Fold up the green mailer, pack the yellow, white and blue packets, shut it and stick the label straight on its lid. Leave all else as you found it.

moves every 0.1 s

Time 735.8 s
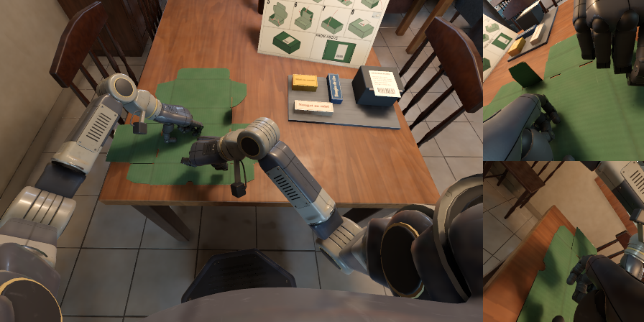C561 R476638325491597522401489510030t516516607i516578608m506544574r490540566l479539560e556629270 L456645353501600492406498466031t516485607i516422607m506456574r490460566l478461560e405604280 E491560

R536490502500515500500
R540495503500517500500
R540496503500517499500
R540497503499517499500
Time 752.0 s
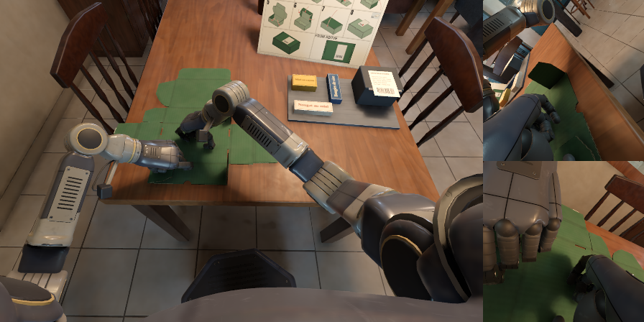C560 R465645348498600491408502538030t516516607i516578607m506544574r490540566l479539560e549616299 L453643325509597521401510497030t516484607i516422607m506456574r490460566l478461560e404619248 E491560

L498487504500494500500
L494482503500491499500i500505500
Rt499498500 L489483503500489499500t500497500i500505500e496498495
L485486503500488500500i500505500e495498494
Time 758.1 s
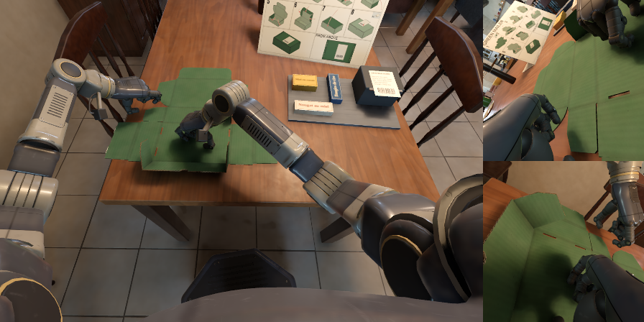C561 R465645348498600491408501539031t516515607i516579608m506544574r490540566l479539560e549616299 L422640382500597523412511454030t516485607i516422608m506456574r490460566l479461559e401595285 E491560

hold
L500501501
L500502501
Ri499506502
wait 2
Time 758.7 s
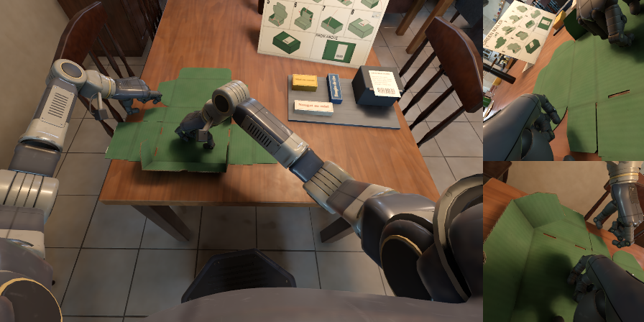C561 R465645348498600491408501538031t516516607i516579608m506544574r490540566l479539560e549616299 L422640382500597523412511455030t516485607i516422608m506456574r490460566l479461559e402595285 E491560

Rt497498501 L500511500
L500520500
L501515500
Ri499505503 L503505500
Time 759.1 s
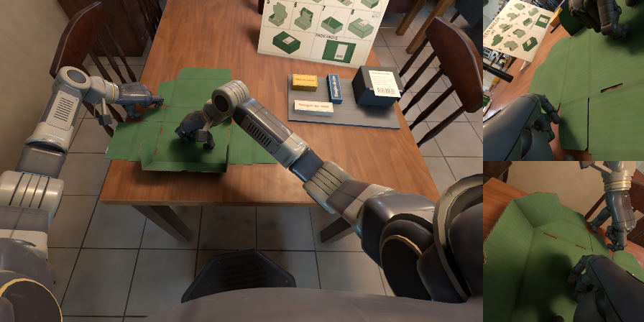C561 R465645348498600491408502539031t516516607i516579607m506544574r490540566l479539560e549616299 L422645382500597523412511454030t516484607i516422608m506456574r490460566l479461559e403596286 E491560

L507504500
L510504500
L510503500
L508503500t502500500
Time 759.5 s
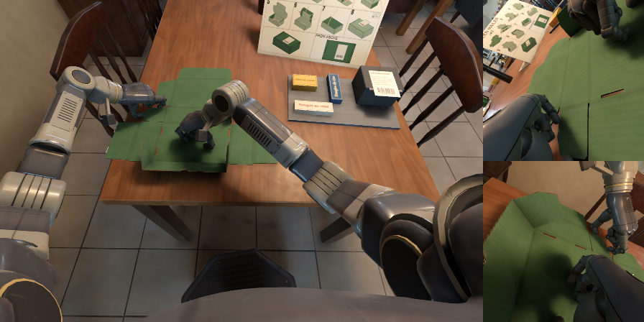C561 R465645348498600491408502539031t516515607i516579607m506544574r490540566l479539560e549616299 L424645382499597523412510454031t514485607i516422608m506456574r490460566l479461559e404597285 E491560

L507502500
Rt497498501
L506501499t504498499
L506499499
L506496500t505497499
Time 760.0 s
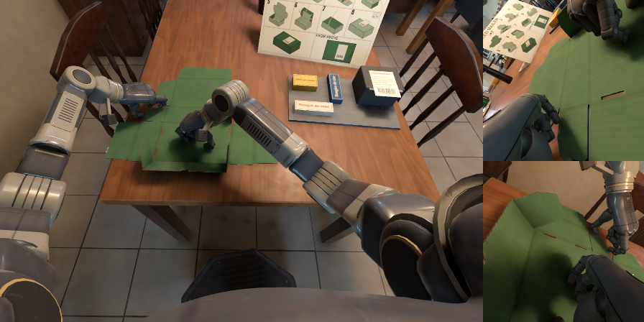C561 R466645348498600491408502539031t516515607i516578607m506544574r490540566l479539560e550616299 L425645382499597524412510454032t513486608i516422608m506456574r490460566l479461559e404597285 E491560

L507492500
L510485499e495495500
Rt497499501 L514478499t506496498
L521476499t506496497
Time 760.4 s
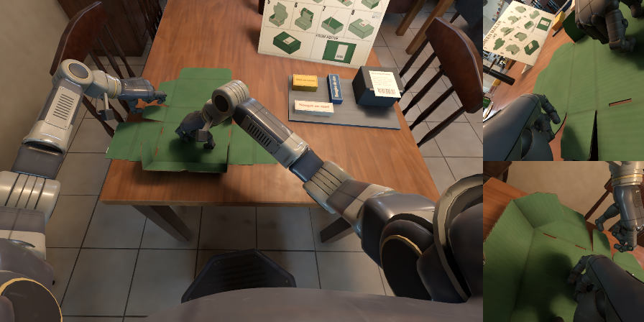C561 R466645348498600491408502539031t516515607i516578607m506544574r490540566l479539560e550616299 L426639382499597524412510454032t514486608i516422608m506456574r490460566l479461559e402595285 E491560

L529480499t507495497
L537489499t506496497
L545500498
L546514498
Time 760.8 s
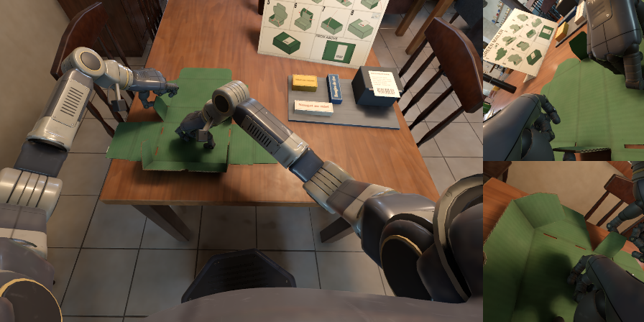C561 R465645348498600491408501539031t515515607i516579608m506544574r490540566l479539560e549616299 L440633381499597523411510455027t520481606i516422608m506456574r490460566l479461559e403596286 E491560

R503516498i499505502 L538515500t500501499e510508502
Rt497499501 L529524499t499502500
L520529499t498503500
L510520499t498504500
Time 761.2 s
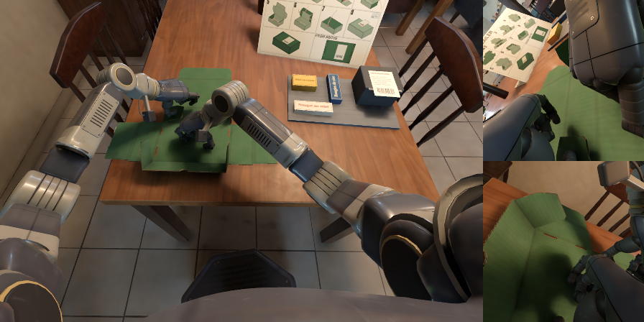C561 R465645348498600491408502538031t515516607i516579607m506544574r490540566l479539560e549616299 L453642381499597523412510454027t519481606i516422608m506456574r490460566l479461559e408600286 E491560

L503507500t498503500
Ri499504503 Lt498504500
hold
Ri499503503 L499503501t499497500i500504500
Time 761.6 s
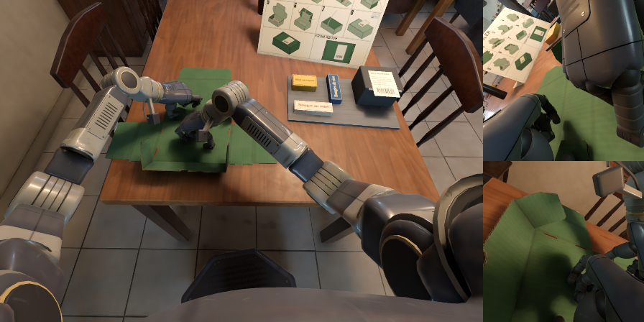C561 R465646348498600491408501538031t515516607i516579607m506544574r490540566l479539560e549616299 L454643381500597523412511454029t517483606i516422608m506456574r490460566l479461559e409601287 E491560

L498496501t500495500i501505500
L497488502500501500500i501505500
L494482502i501505500
L490482501t500498500i500505500
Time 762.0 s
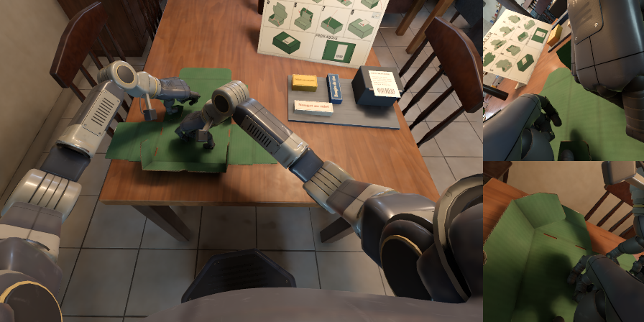C561 R465645348498600491408501538031t515515607i516579608m506544574r490540566l479539560e549616299 L453640381499597523411510455022t516479606i517427608m506456574r490460566l479461559e408599287 E491560

Ri499503503 L486485500i500505500
L485488500t500504500i501505500
L485491501i501505500
Ri499503502 L486494502i501505500
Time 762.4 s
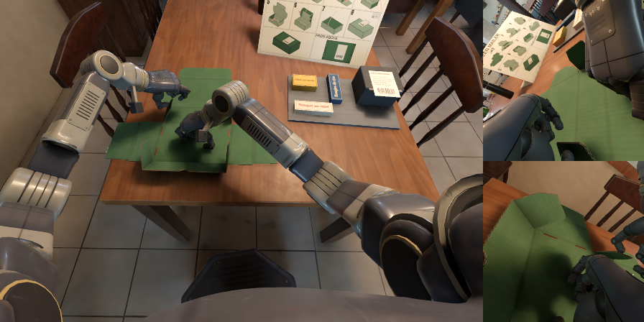C561 R465645348498600491408501538031t515515607i516579608m506544574r490540566l479539560e549616299 L446633381500597523411510455020t517480606i518435608m506456574r490460566l479461559e405597287 E491560

L488498501499504501500i500505500
L490501501498509501500i500505500
Ri499502502 L492502501498510501500i500505500
L492503501498510502500i501505500
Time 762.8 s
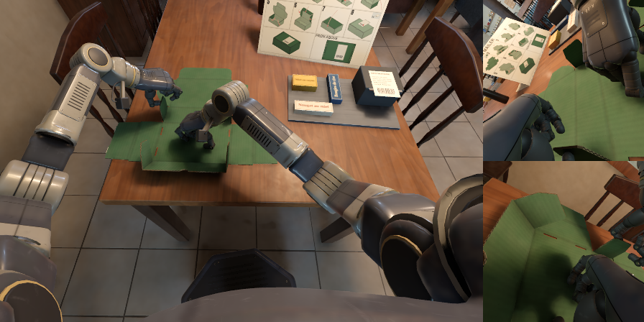C561 R465645348498600491408502538031t515515607i516579607m506544574r490540566l479539560e549616299 L442633381501598521407508464018t517481606i518441608m507456574r490460566l479461559e405594289 E491560

L493502501499510502500i501505500
L494502501499509502500i501505500
L494502501499507502500i500505500
L495502501498506501500t500498500i500501499
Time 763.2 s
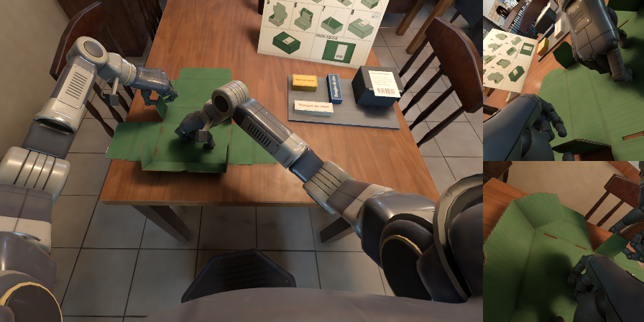C561 R465645348498600491408502538031t515515607i516579607m506544574r490540566l479539560e549616299 L439633381500598520403505477015t517481606i519447608m507456574r490460566l479461559e407590293 E491560

L496502501498506501500t500493499i501504497m500500498r500499498l500500498
L498502501499505501500t500495500i500502500m500500501r500499500l500501500
L498501500500504501500t501495500
L498501500500504501500t501495500r500500501
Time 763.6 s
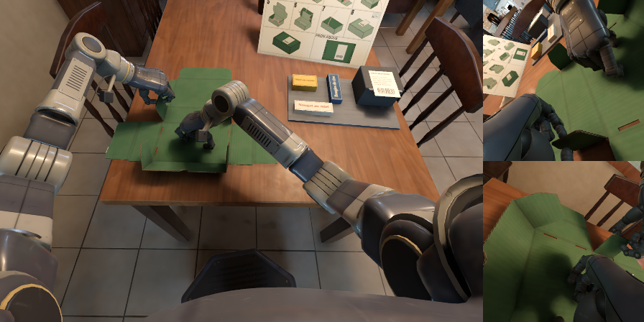C561 R465645348498600491408502538031t515515607i516579607m506544574r490540566l479539560e549616299 L437634382501598518401504485008t517475606i519449608m507457574r490459566l478461559e409587296 E491560

Ri499501502 L498501500499503500500t501495500
L498501501499502500500t500495500
Lt500495500
Lt500495500
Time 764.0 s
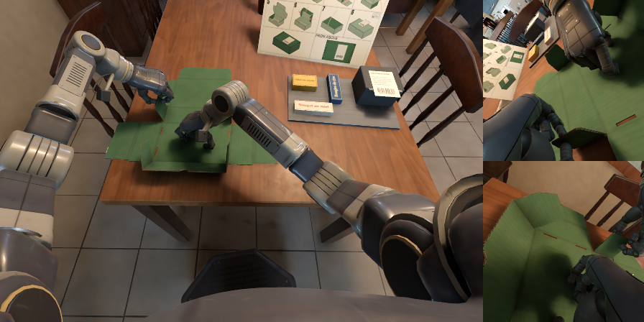C561 R465645348498600491408502538031t515515607i516579607m506544574r490540566l479539560e549616299 L437634382501598518401503488001t518469606i519449608m507457575r490459566l478462559e410585298 E491560

Lt500495500
Rt497500501 L500500499t500498499i500502499
L500499497501500500500t500494497i501506496m500500497r500500498l501499498
L500497494502500500500t501490494i502510493r500500497l501499497e489505491
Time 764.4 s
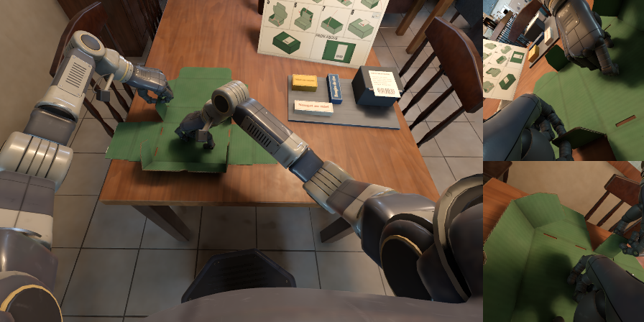C561 R465645348498600491408502538031t515515607i516579607m506544574r490540566l479539560e549616299 L437634381501598518401503488000t517466607i519450607m507456575r490459566l478461559e409586297 E491560

L499494489503500500500t501488493i502510493m500500497r500500497
L499493484504500500500t502488493i503512492m500500497r500500497l501500497
Ri500500502 L499494481505500499500t502487493m500500497r500500497
L498495479505500499500m500500497r500500497l500500498
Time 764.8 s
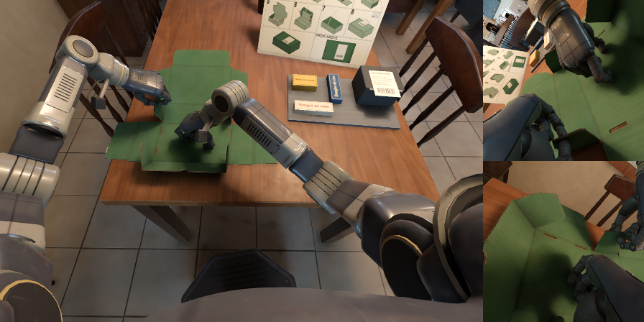C561 R465645347498600491408502538031t515516607i516579607m506544574r490540566l479539560e549616299 L437631376501597524401504489000t517465606i520451607m507456571r490459562l479461556e402591289 E491560

L498498478504500500500m500500497r500500497l500500498
L498500479504499500500m500500497l500500498
L498503479504499500500m500500497r500499497l500499498
L498506479504500500500
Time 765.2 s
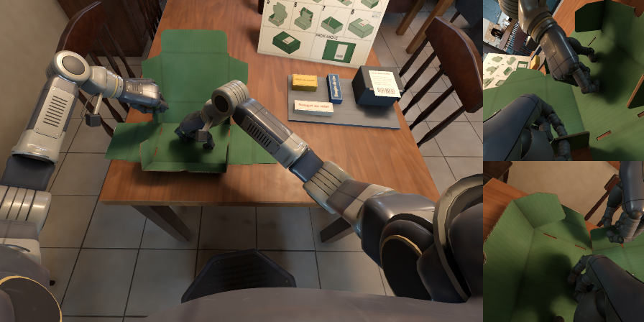C561 R465645347498600491408501538031t515516607i516579607m506544574r490540566l479539560e549616299 L436630367502595532401505489000t516465607i519451608m507455567r490459559l479460553e398599278 E491560

L498508480504500500500m500500497l500499499e495515475
L498510482505500500500r499499499l500499499
Ri499499502 L498513483505500500500
L498514485503500500500
